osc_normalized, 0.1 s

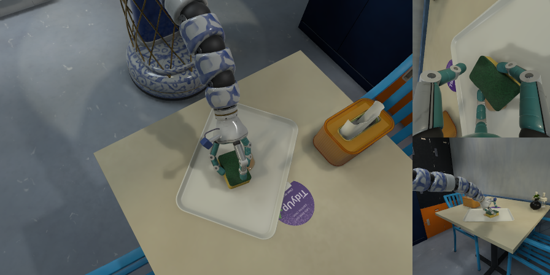R 1019 -338 46, 68 -15 -72, -70 15 -70, 65, tips 0 -40 147, 36 20 147, -36 20 147. Camera 1200 -596 780, -37 29 -88, 54 84 5

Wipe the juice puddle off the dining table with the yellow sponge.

[0.000, 0.115, -0.005, 0.000, 0.000, 0.000, 0.12, 0.000, 0.000, 0.000, 0.000, 0.000, 0.000, 0.000, 0.000, 0.000]
